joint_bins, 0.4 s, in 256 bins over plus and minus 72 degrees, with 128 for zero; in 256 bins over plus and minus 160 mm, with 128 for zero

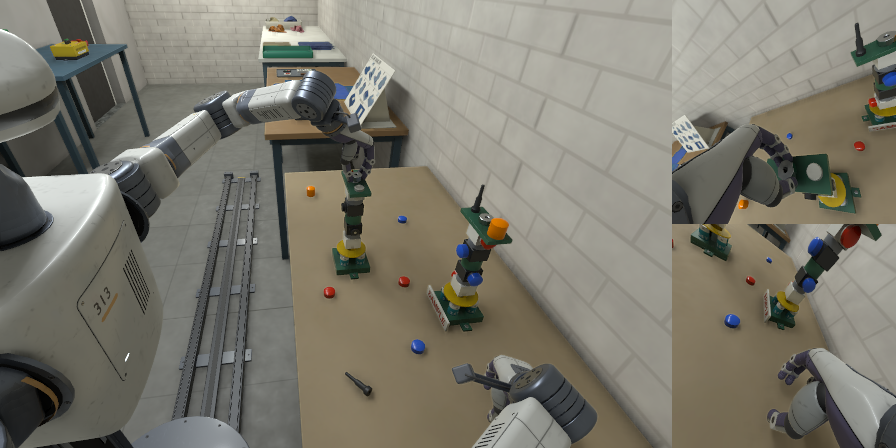R joints 74 23 -75 55 94 -57 -36, 704 -100 47, 0 0 -100, 50 86 0, 44, tips 15 17 124, 24 76 125, 6 76 126, -10 40 66, -22 39 60. L joints 103 67 -80 113 67 -95 68, 531 348 283, 2 0 -100, -89 -46 -1, 19, tips 15 -29 124, 23 -63 125, 6 -64 125, -10 -43 55, -22 -41 51. Torso joints 577. Base. Camera 354 -366 669, 15 80 -59, 99 -16 3

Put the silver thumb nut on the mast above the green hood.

128 128 128 128 128 128 128 116 128 128 128 128 128 128 128 128 128 128 128 128 128 128 128 120 138 136 117 161 159 47 10 128 126 127 128 129 128 128 130 127 128 128 128 128 128 128 128 128 128 128
